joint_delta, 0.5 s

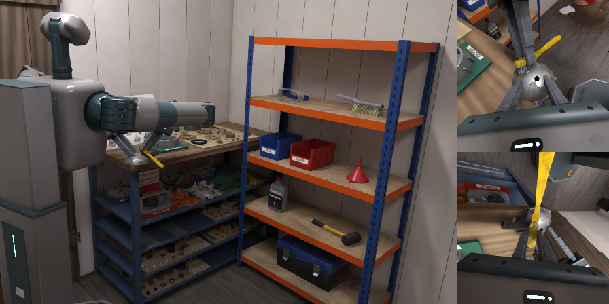R joints 83 10 -92 73 -64 67 -18, 599 136 927, -29 50 -82, -89 17 42, 21. L joints 103 57 -129 122 -107 22 9, 561 187 906, 32 -57 -75, -88 -48 -1, 58. Torso joints 710. Base. Camera -822 -1152 1470, 84 47 -28, 50 -86 4

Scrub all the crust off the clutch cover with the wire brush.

R487526499531490485501479 L493490492487515495487500 T499 B500500500
